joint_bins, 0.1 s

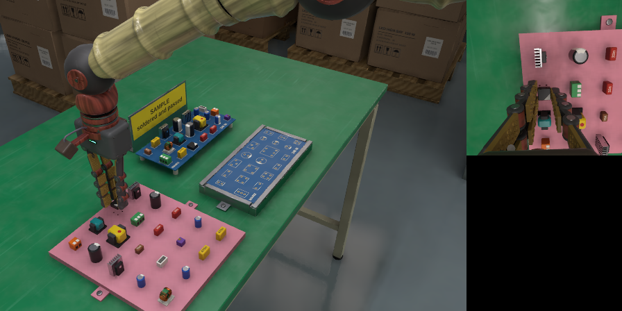R joints -24 83 6 33 0 58 103, 787 333 54, 0 0 -100, -98 -18 0, 20. Torso joints 404. Camera 169 679 659, 53 -60 -60, -74 -67 1

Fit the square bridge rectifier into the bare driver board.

130 113 136 142 128 121 118 31 128
